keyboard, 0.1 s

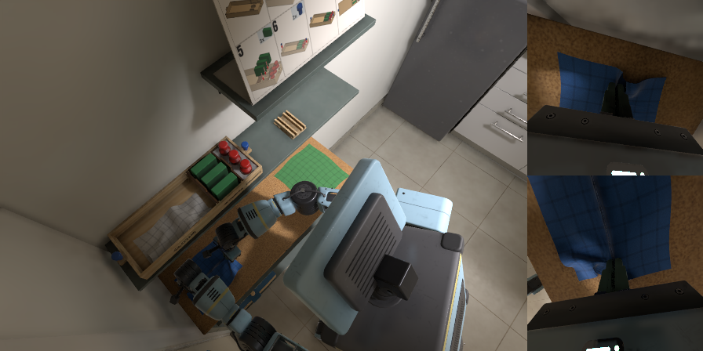R -203 1241 247, -15 98 -14, -70 0 71, 3. L -328 1242 120, -14 98 -14, -71 0 71, 3. Base. Camera 1978, -4 90 44, 100 4 0

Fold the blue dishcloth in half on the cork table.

R> r6 x1 L> r6 w1
